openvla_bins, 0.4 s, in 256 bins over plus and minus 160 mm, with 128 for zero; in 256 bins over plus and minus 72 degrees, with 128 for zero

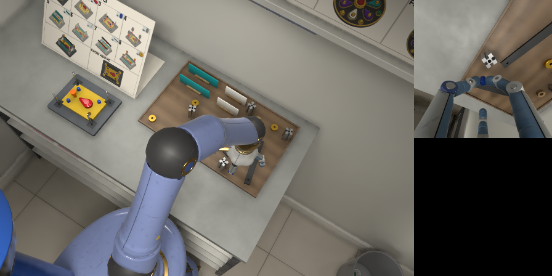R 95 79 1225, -7 39 92, 51 -78 37, 54, tips 0 -14 147, 12 6 147, -67 39 147. Base. Camera 2079, 7 -40 -91

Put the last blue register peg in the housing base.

89 107 119 128 123 117 89 128 128 128 128 128 128 128 128 128 128 128 128
